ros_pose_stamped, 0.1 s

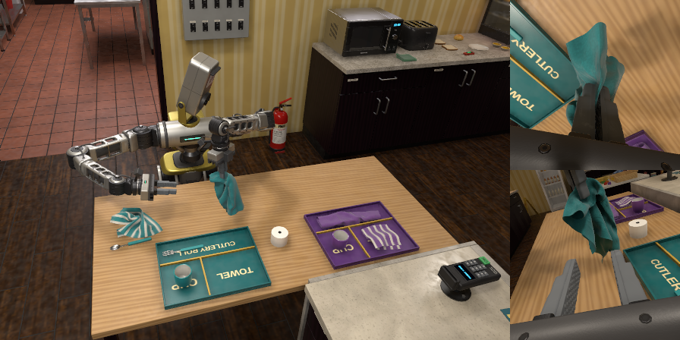R 455 -136 197, 13 98 -14, 99 -13 1, 35. L 469 63 237, 10 5 -99, -60 80 -2, 3. Base. Camera 1707 -229 1178, -77 26 -58, 29 95 4
right_pose: {position: {x: 0.4554, y: -0.1355, z: 0.1973}, orientation: {x: -0.565, y: -0.499, z: -0.496, w: 0.430}}
right_gripper: {position: 0.0352}
left_pose: {position: {x: 0.4686, y: 0.0626, z: 0.2365}, orientation: {x: -0.313, y: 0.948, z: 0.009, w: 0.056}}
left_gripper: {position: 0.0031}
base: {forward: 0.0000, left: 0.0000, turn_left: 0.000}

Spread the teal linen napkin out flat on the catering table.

right_pose: {position: {x: 0.4519, y: -0.1221, z: 0.2005}, orientation: {x: -0.553, y: -0.479, z: -0.519, w: 0.443}}
left_pose: {position: {x: 0.4684, y: 0.0621, z: 0.2386}, orientation: {x: -0.383, y: 0.923, z: 0.006, w: 0.030}}
left_gripper: {position: 0.0037}
